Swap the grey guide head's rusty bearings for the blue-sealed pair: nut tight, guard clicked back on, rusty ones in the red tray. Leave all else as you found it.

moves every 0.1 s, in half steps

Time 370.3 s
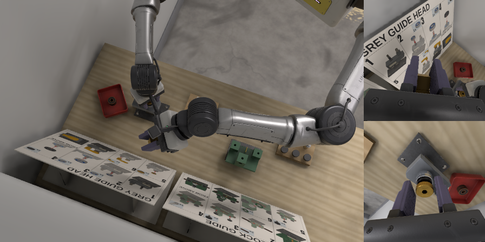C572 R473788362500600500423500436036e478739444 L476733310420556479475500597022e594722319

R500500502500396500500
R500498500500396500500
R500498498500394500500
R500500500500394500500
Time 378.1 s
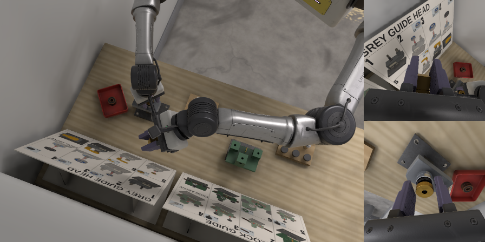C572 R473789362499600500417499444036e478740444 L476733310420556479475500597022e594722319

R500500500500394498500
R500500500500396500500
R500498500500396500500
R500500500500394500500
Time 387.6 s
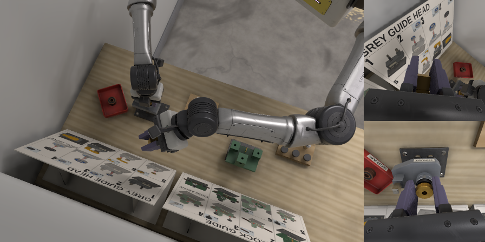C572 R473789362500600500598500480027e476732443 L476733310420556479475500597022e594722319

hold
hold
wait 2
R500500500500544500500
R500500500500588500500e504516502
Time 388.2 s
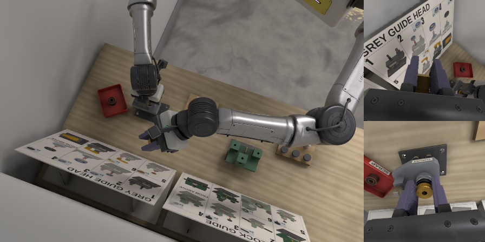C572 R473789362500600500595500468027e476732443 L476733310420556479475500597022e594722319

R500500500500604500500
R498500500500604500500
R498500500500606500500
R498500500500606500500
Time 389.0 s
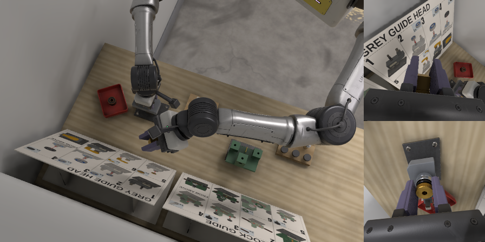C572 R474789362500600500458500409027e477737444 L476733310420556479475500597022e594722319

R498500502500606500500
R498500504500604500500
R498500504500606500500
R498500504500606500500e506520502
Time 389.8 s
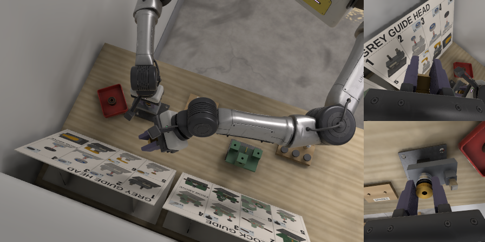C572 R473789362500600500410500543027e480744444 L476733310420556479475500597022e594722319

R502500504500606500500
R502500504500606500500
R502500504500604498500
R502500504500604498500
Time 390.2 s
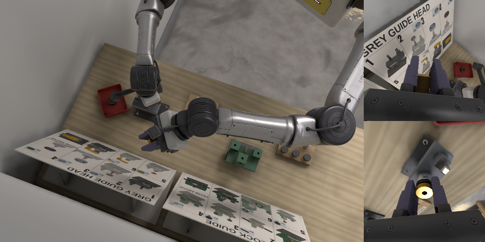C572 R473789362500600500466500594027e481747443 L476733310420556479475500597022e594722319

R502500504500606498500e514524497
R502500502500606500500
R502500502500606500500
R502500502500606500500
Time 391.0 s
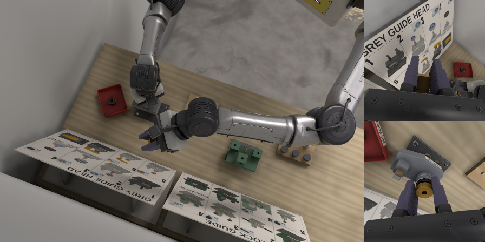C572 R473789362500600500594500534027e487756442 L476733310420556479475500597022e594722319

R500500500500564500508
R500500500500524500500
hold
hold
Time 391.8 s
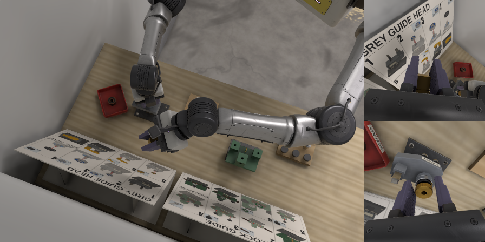C572 R473789362500600500593500536035e488756442 L476733310420556479475500597022e594722319

R498500500500404500500e488484503
R500500500500400500500
R500500500500400500500
R500498500500400500500
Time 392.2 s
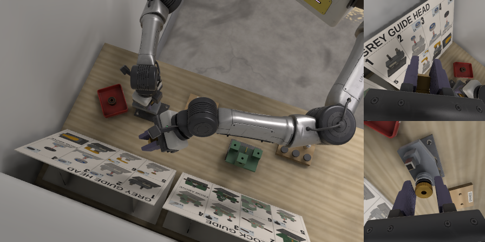C572 R473789362500600500544500590035e485753443 L476733310420556479475500597022e594722319

R500500500500400500500
R500500500500408500500
R500500500500442500500
hold
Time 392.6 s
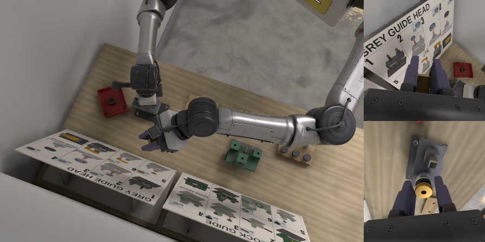C572 R473789362500600500492500600035e483749443 L476733310420556479475500597022e594722319

hold
R500500500500500500465
hold
R500500500
hold
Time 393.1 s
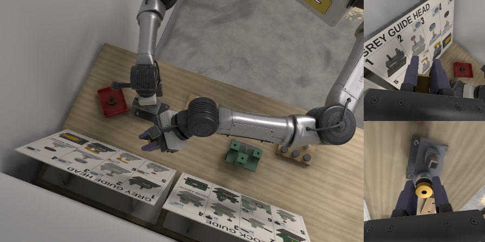C572 R473789362500600500492500600028e483749443 L476733310420556479475500597022e594722319

hold
hold
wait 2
R500500502502512500500
R500500502502522500500
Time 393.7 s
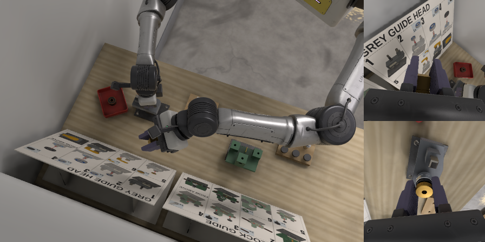C572 R473789362500600500494500600027e483749443 L476733310420556479475500597022e594722319

R500500502500518500500
hold
hold
R498500502500502500511
hold
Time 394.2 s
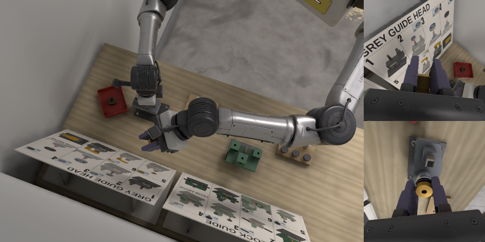C572 R473789362500600500502500600027e483749443 L476733310420556479475500597022e594722319

hold
hold
R502496498
R500476498500498502500
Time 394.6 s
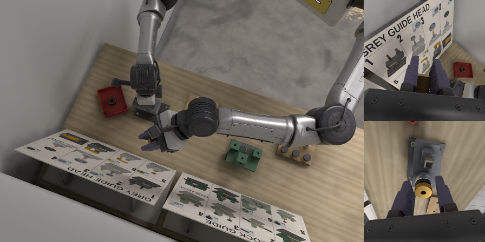C572 R473789363500600500503500600038e483749443 L476733310420556479475500597022e594722319

R498456502498494508500
R491452511495488516500
R485460521493482524500 L498504506500502498500
R478472535492480528500 L490520531498508496500
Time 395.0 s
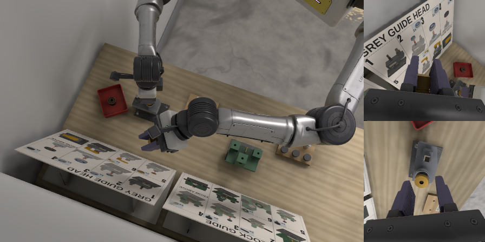C572 R472780365489599496494503600038e479746447 L476734310420556480475500597022e594722319

R473482546492480530500 L480538559498516494500
R471488552492480528500 L473552578500522492500
R471488552490480527500 L471556586501524490500
R471486552490480527500 L470556588499524490500
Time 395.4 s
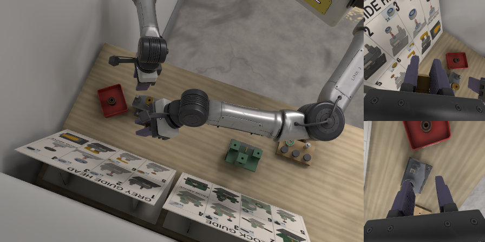C572 R465776375469594486478507597038e474744462 L471744326421560491490501599022e588726323

R471486552492480528500 L470558590499524490500
R471488552492480528500 L470560590501524488500
R471488552490480529500 L470558588501526490500
R471486552490480529500 L470558588499526490500
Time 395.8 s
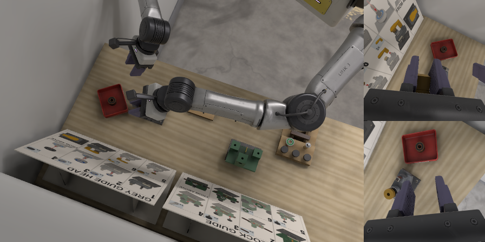C572 R459773386453584474462507592038e471742479 L464756345426567505509502600022e580731332

R473486552492480528500 L472558588499524490500
R471486552492480528500 L470556588501524490500
R473486550490480527500 L473560582501524490500
R475488547492482526500 L482562559499522492500
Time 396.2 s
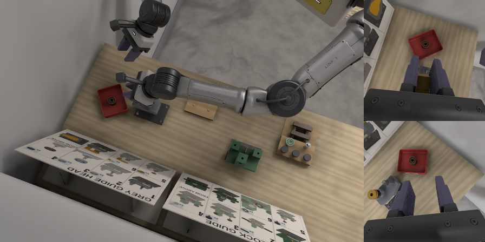C572 R453770398441571461447503585038e471739497 L458769364433572518527500596022e570735344

R480488539493486522500 L492560534499518492500
R489492521495492514500 L497548512
L500532504
L500522498500500500500
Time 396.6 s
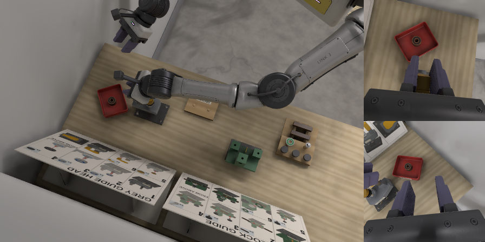C572 R450768403437563454441500581038e472737505 L457780369437574523535500594022e567739350

L500516498
L500516500
L500516500
L500512500
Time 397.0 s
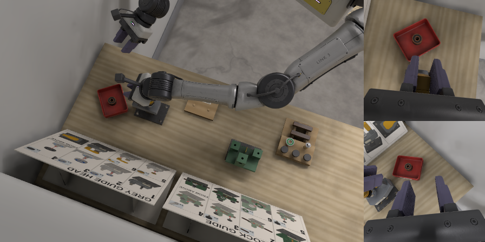C572 R450768403437563454441500581038e472737505 L457783368437574523535500594022e567741351

hold
R498500500
hold
hold
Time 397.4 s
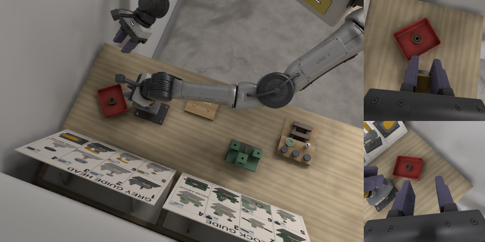C572 R450769403437563454441500581038e472737505 L457784368437574523535500594022e567741352

L500506500
L500512500
L500516502
L500516500
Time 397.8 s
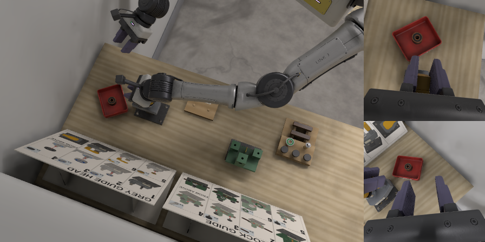C572 R450768403437563454441500581038e472737505 L457786368437574523535500594022e567742352

L500520500
L500524500
L500524500
hold
hold
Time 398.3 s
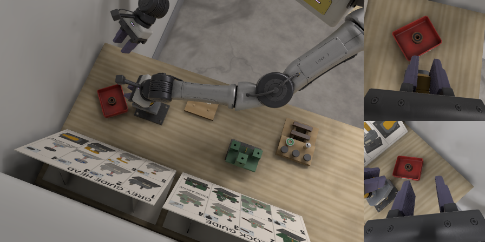C572 R450769403437563454441500581038e472737505 L457786368437575523535500594022e567742352

R502500502 L500514500
L500506502
L500500502
L500494502
L500492502
hold
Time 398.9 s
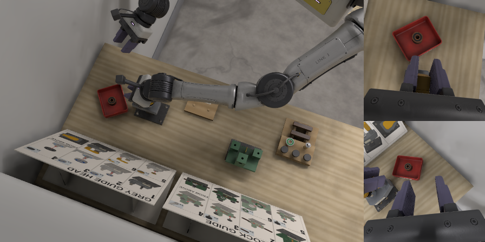C572 R450768403437563454441500581038e472737505 L457786368437574523535500594022e567742352

hold
L500496502
L500500502500500500528
L500502502
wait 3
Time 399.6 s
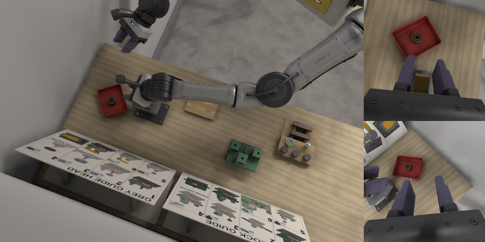C572 R450769403437563454441500581038e472737505 L457786369437574523535500594038e567742352

hold
L500500498
hold
L500496498
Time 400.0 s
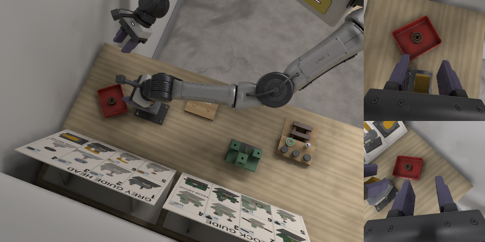C572 R450769403437563454441500581038e472737505 L457786368437574523535500594050e567742352

L506478496
L512456495
L521446491
L531444488
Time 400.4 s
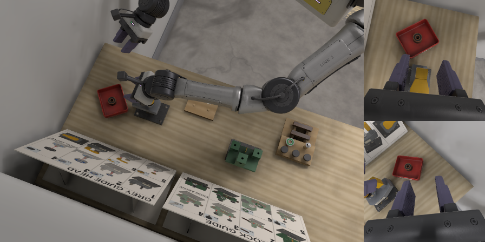C572 R450768403437563454441500581038e472737505 L460777367437574523535500594050e569739347

L543440485
L551438479
L551440479
L547448483
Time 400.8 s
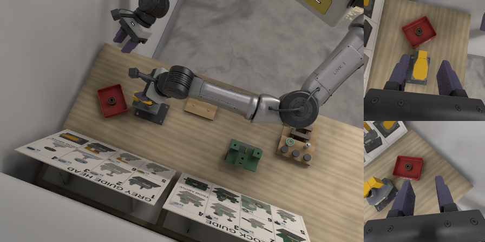C572 R450769403437563454441500581038e472737505 L471764363437574523534501594050e578734334

L527468492
L508490497
hold
hold
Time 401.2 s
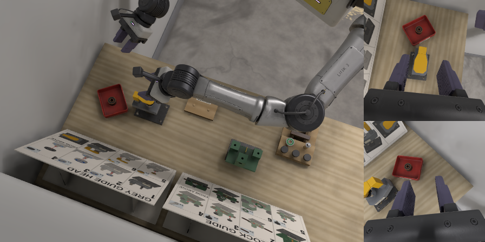C572 R450769403437563454441500581038e472737505 L473761362437574523535500594050e581732331

hold
hold
hold
hold
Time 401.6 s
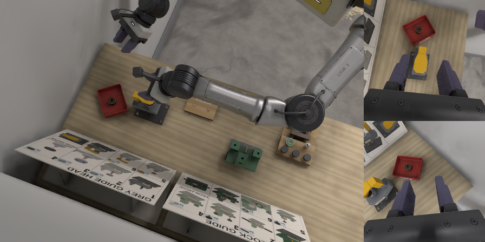C572 R450769403437563454441500581038e472737505 L473761362437574523535500594050e581732331

hold
hold
hold
hold
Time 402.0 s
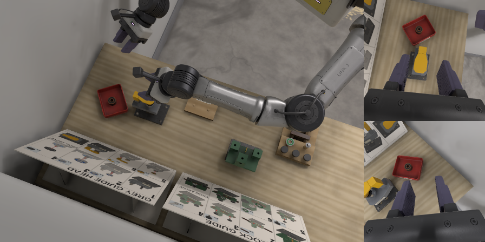C572 R450769403437563454441500581038e472737505 L473761362437574523535500594050e581732331

done
